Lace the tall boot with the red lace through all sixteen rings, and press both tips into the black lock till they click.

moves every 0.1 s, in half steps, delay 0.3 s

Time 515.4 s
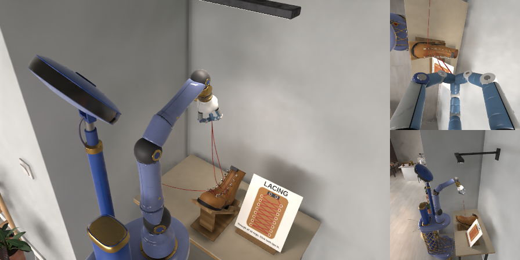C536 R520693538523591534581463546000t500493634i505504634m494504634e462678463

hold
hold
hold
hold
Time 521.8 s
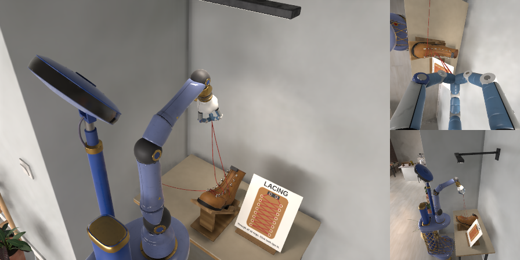C536 R520693538523591534581463546000t500493634i505504634m494504634e462678463

R486508522499496502500
R470520548496492505500
R458530569493488506500
R451534579492486507500
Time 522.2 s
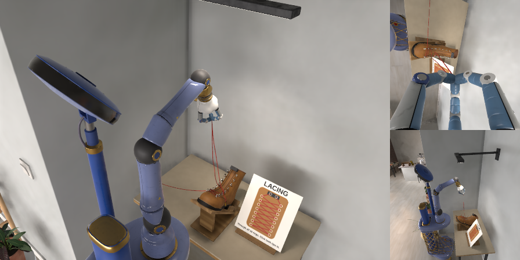C536 R520693538523591534581463546000t500493634i505504634m494504634e463678463

R446538581494486508500
R444542580494484508500
R442548575492486507500
R442552570491486505500
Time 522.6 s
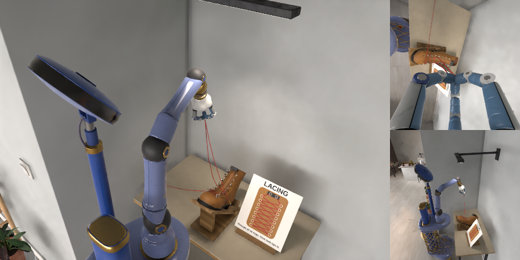C536 R511700553516594531578469555000t500493634i505504634m494504634e473678469

R442558566491486505500e540520553
R444558560491486505500
R454548549494490504500
R463536538497492503500
